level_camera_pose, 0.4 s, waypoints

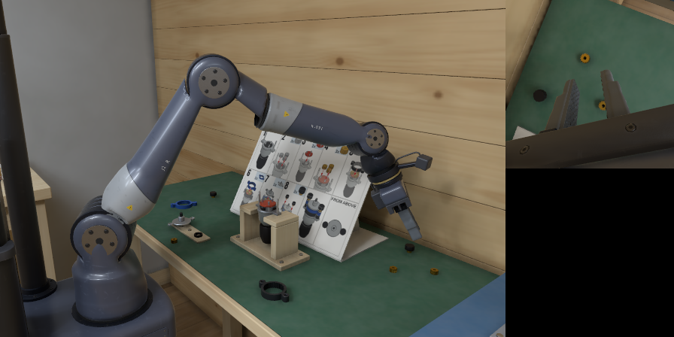R 342 390 865, 48 87 -11, -23 0 -97, 28. Base. Camera 492, 0 28 96, 100 1 0
R585598466548587489477500403028 B500500500

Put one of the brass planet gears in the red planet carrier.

R599611465549586491482501402028
